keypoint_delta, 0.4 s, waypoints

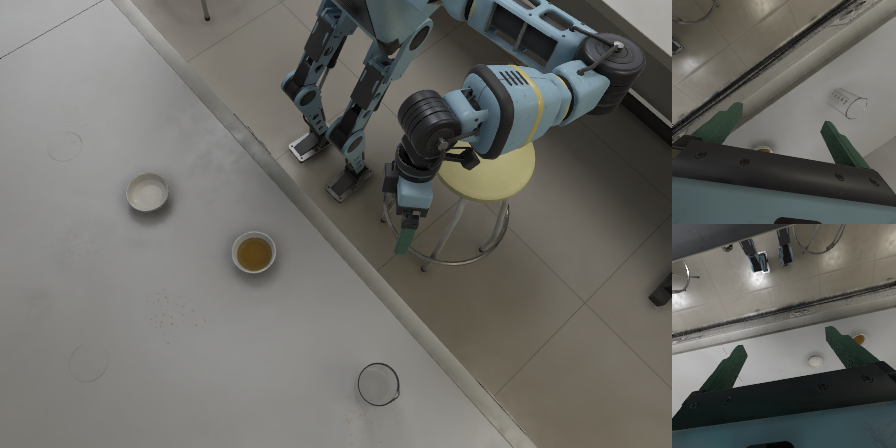R -104 608 733, 0 100 0, 66 0 -75, 110. L 156 830 312, -4 95 -32, -6 -32 -94, 110. Camera 1919, 5 94 34, 100 -6 0

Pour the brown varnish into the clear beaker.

R500500500 L451573490413460495558496416
